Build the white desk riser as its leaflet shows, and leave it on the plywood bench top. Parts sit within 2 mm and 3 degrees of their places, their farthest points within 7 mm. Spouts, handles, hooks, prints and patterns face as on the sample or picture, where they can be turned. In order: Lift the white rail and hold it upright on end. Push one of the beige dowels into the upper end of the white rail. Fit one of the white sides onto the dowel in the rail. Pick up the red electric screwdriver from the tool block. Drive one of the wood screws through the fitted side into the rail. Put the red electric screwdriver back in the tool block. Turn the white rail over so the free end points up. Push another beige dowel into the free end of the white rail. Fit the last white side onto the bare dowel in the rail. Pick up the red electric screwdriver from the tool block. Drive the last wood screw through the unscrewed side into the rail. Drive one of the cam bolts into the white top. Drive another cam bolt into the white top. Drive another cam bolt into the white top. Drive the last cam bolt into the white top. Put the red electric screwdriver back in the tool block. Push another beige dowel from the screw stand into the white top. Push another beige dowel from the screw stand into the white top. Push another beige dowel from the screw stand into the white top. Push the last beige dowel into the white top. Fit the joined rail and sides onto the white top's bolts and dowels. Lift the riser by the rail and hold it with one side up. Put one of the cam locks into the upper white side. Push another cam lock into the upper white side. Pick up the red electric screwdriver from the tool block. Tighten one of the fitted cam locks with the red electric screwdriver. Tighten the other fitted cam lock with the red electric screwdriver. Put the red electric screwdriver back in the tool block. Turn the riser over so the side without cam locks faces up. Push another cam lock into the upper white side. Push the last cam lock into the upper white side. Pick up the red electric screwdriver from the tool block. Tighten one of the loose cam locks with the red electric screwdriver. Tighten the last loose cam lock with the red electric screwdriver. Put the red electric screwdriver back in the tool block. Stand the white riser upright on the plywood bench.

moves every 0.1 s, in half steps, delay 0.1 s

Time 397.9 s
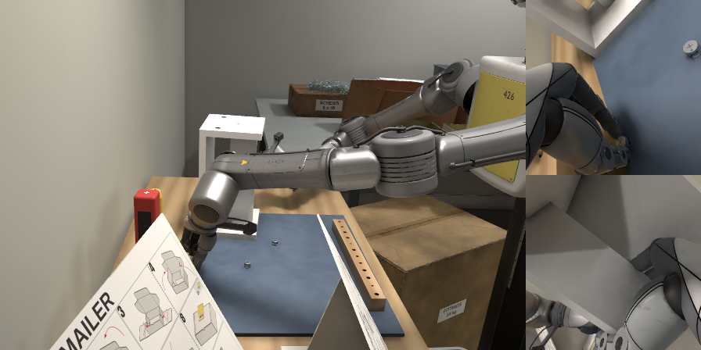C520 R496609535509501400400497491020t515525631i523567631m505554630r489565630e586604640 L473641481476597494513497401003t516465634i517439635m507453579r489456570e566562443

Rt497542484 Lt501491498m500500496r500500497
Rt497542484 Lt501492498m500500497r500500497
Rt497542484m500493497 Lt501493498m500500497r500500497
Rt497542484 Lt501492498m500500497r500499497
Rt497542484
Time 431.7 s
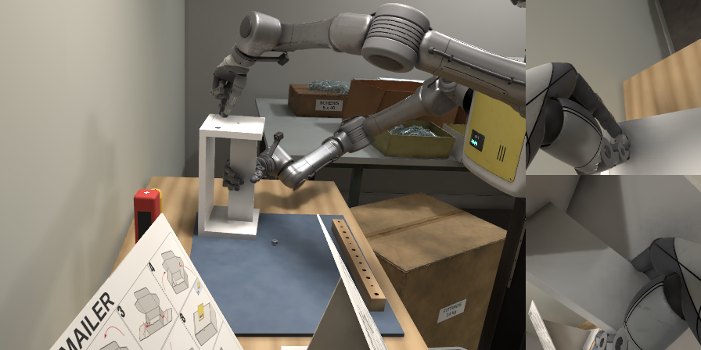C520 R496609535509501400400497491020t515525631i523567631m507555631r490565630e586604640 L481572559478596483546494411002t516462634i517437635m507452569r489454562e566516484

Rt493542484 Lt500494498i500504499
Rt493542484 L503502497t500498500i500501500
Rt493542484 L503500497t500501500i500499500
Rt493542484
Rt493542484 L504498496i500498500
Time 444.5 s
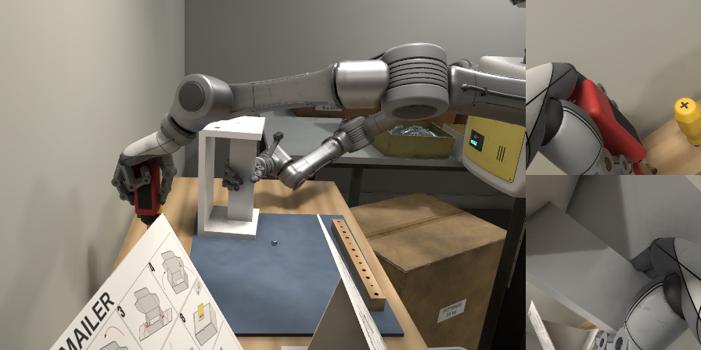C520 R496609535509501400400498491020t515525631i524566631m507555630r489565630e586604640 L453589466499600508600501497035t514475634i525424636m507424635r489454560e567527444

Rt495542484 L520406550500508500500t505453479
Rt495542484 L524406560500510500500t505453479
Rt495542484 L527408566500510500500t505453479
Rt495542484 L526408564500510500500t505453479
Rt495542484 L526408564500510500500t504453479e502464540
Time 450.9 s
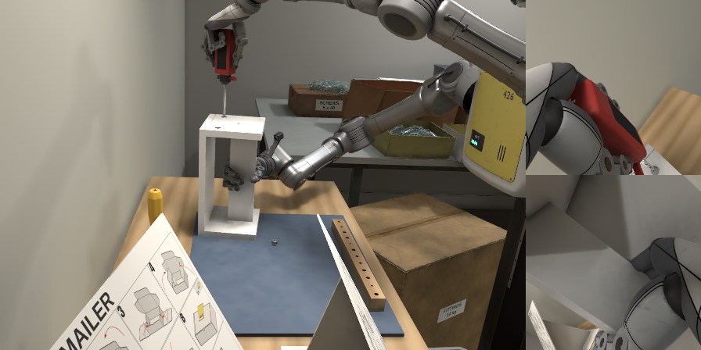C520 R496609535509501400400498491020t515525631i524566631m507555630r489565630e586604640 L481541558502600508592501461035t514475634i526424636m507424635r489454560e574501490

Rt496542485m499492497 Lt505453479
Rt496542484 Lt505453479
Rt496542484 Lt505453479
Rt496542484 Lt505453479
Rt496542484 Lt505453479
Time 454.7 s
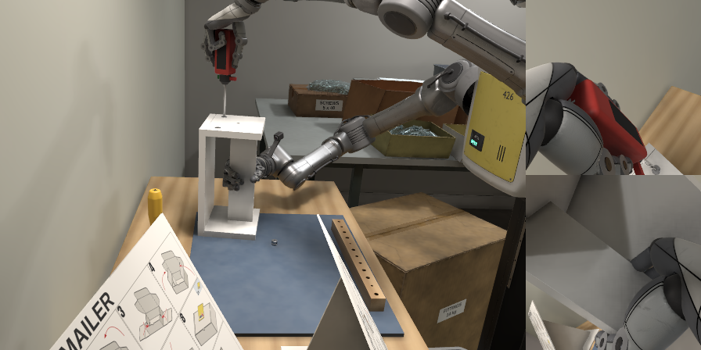C520 R496609535509501400400497491020t515525631i524566631m506554630r489564630e586604640 L481541559502600507592501461035t514475634i527424635m509424635r489454560e574500490

Rt497542485 L504504496t507453479
Rt497542484 Lt508453479
Rt497542484m499492496 Lt508453479
Rt497542485m499491496 Lt508453479
Rt497542484 Lt508453479
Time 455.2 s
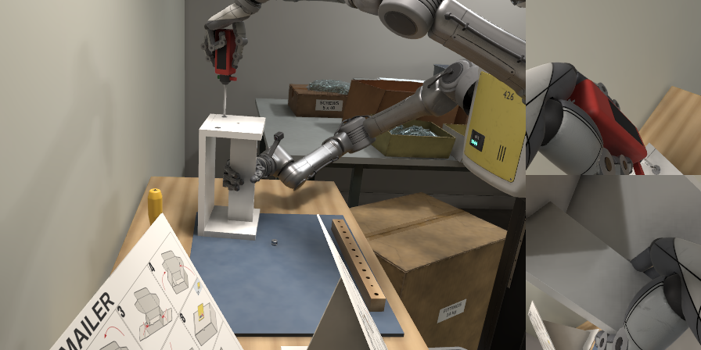C520 R496609535509501400400497491020t515525631i524566631m506555630r489564630e586605640 L481541558502600507592501462035t514475634i527424635m509424635r489454560e574500490

Rt497542485m500492497 Lt508453479
Rt497542485 L504504499t508453478
Rt497542484 Lt508453478
Rt497542484 Lt508453478
Rt497542484 Lt508453479
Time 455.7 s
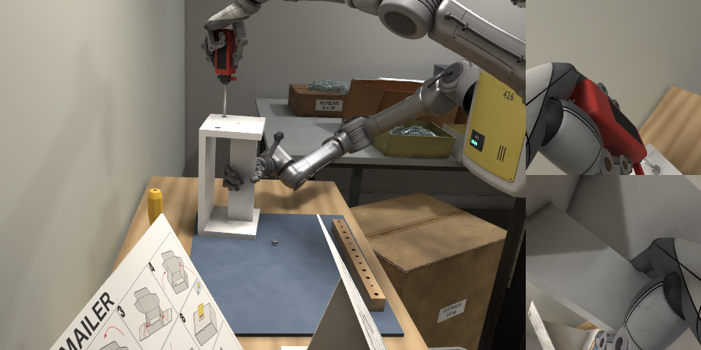C520 R496609535509501400400497491020t515525631i524566631m507555631r489564630e586605640 L481541558502600507592501462035t514475634i527424635m509424635r489454560e574500490

Rt497542485 Lt508453479m496525488
Rt497542485
Rt497542485
Rt497543484
Rt497543484
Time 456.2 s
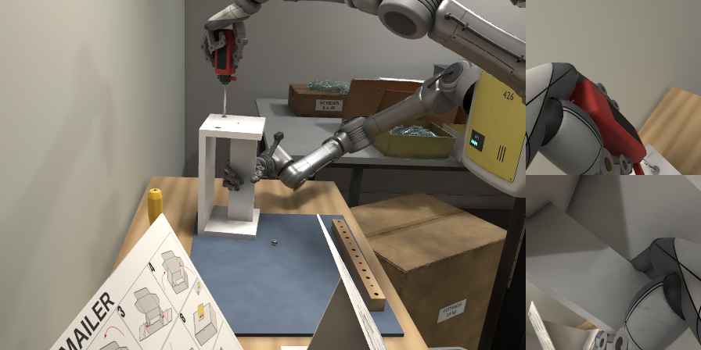C520 R496609535509501400400497491020t515524631i524566631m507555631r489564630e586605640 L481541559502600507592501462035t514475634i526424636m505424635r489454560e574500490

Rt497542484 Lt508453479m500525489
Rt497542485m499491496 Lt508453479
Rt497542485 Lt508453479
Rt497542485 Lt508453479
Rt497543484 Lt508453479
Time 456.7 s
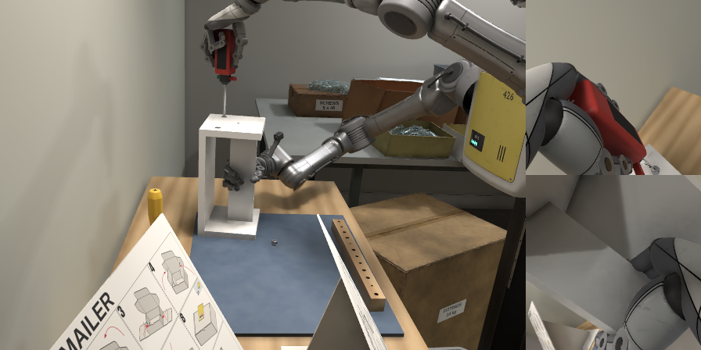C520 R496609535509501400400498491020t515524631i524566631m508555631r489564630e586605640 L481541559502600507592501462035t514475634i526424636m505424635r489454560e574500490

Rt497543484 L504498496t508453479
Rt497543484 L504490496t508453479
Rt497542484 L504478496t508453479
Rt497542484 L506466497t508453479
Rt497543484 L507466496t507453479
Rt497542484m498491496 L509474497t507453479
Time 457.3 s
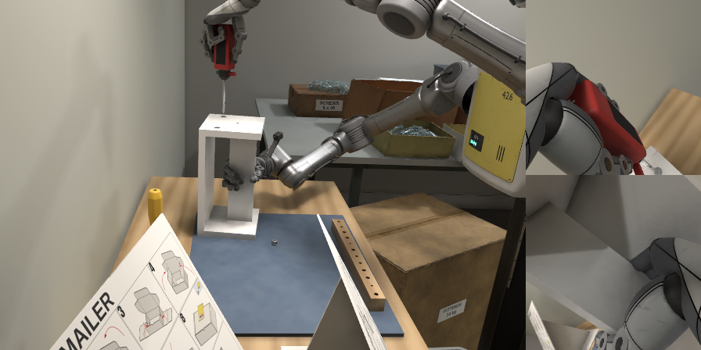C520 R496609535509501400400498491020t515525631i524566631m508555631r489564630e586604640 L481537559502600507592501461035t514475634i526424636m505424635r489454560e575500492

Rt498542484 L507484496t507453479
Rt498543484 Lt507453479
Rt498542484m499492496 Lt507453479
Rt498542484 Lt507453479
Rt498542485 Lt507453479
Rt498542484m499493497 L509502497t507453479
Rt498543484 L509510497t507453479
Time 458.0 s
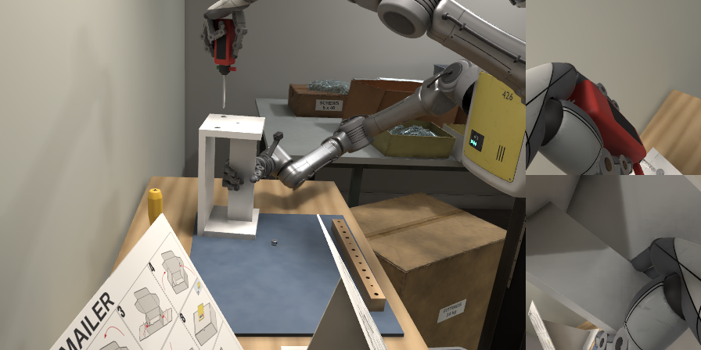C520 R496609535509501400400497491020t515524631i524566631m506554630r489564630e586604640 L481535559502600507592501461035t514475634i526424636m505424635r489454560e575500493

Rt498543484 L506516497501500501500t507453479
Rt498542485m500493498r501497500 L504518496t507453479
Rt498542484 L506514497t506453479
Rt498543484r500498500 L506506497t506453479
Rt498543484m499492496r500500501 L506502497t506453479
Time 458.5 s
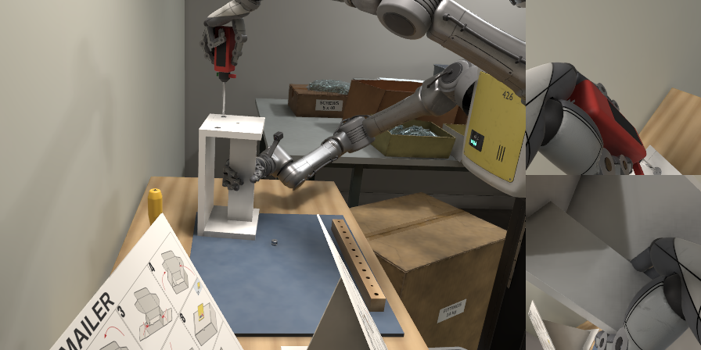C520 R496609535509501400400497491020t515525631i524566631m506555631r490565631e586604640 L481540559502600507592501461035t514475634i526424636m505424635r489454560e574500490

Rt498542485 L507504496t506453479
Rt498542484 L507504496t506453479
Rt498542485i499487497m500493498r500500499 L506506497t506453479
R503496497501500501500t497542485 Lt506453479
Rt497542484r500498499 Lt506453479
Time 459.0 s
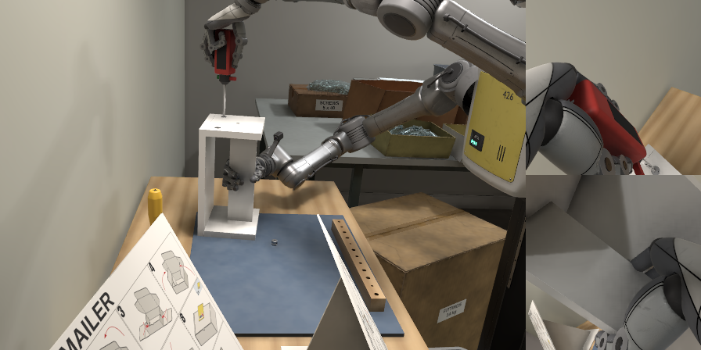C520 R496609535509501400400497491020t515525631i523567631m505555631r489567632e586604640 L481541559502600507592501461035t514475634i526424636m505424635r489454560e574501490

Rt497542484i499486496m501492496r500492497 L504502496t506453479
Rt497542485 L504504496t506453479
Rt497542485r500495499 Lt505453479
Rt497542484r500498500 Lt505453479
Rt497542484 L504506499t505453479
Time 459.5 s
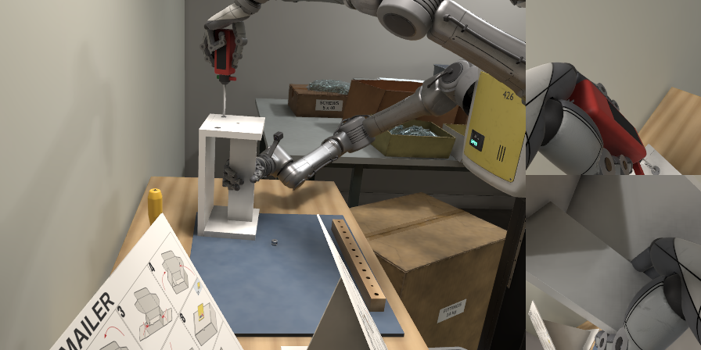C520 R496609535509501400400497491020t515525631i523567631m507555630r489564630e586604640 L481541559502600507592501461035t514475634i526424636m505424635r489454560e574501490

Rt497542484r500498500 Lt505453479
Rt497542484 Lt505453479
Rt497542484 Lt505453479
Rt497542484r500498500 L506508497t505453479
Rt497542484 Lt505453479
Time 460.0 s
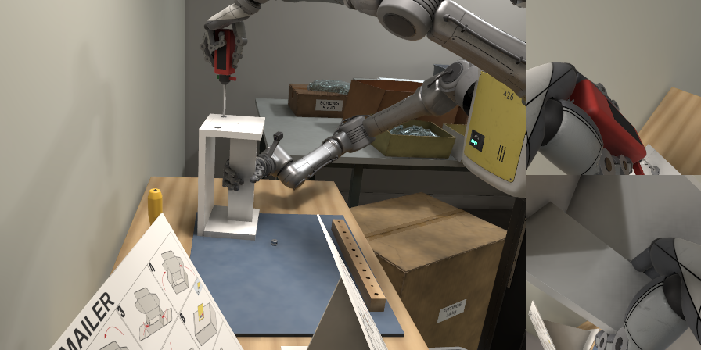C520 R496609535509501400400497491020t515525631i523567631m507555630r489565631e586604640 L481541559502600507592501462035t514475634i526424636m505424635r489454560e574501490

Rt497542484r500499499 Lt505453479i497527491
Rt497542484r500499499 L503508497t505453479m501525489
Rt497542484r500497499 Lt504453479
Rt497542484r500494498 Lt504453479m500524489
Rt497542484 Lt504453480
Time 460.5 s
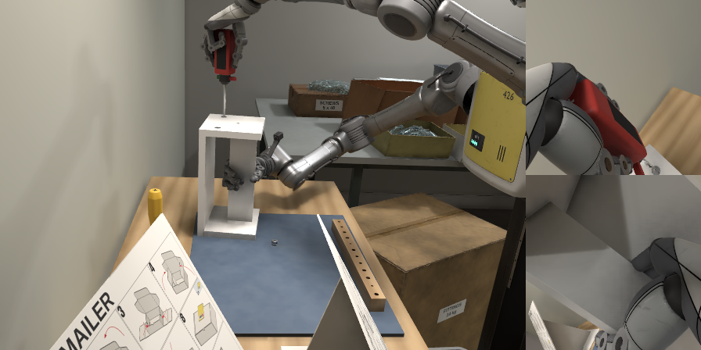C520 R496609535509501400400497491020t515525631i523567631m507555630r489565631e586604640 L481541558501600507592501462035t514476634i526424635m509424635r489454560e574501490

Rt497542484r500496499 Lt505453479m497524490
Rt497542484r500498500 Lt505453479
Rt497542484 L506510500t505453479
Rt497542484r500497499 L504516499t505453479
Rt497542484r500497499 L504522499t505453479m498524489e494510503
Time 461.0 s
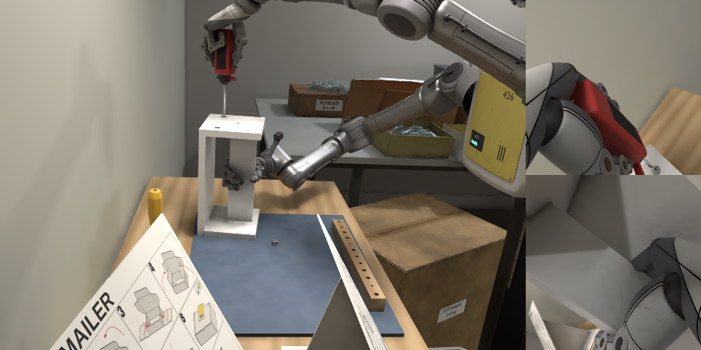C520 R496609535509501400400497491020t515525631i523567631m507555630r489565631e586604640 L481541559501600507592502462035t514475634i526424636m508424635r489454560e574501489

Rt497542484 L504526499t505453479e494512503
Rt497542484 L504530499t506453479i497526491m498524490e492516500
Rt497542484 L503530500t506453479i497526491e492518500
Rt497542484 L503530500t506453479e493518501
Rt497542484 Lt506453479e493518501
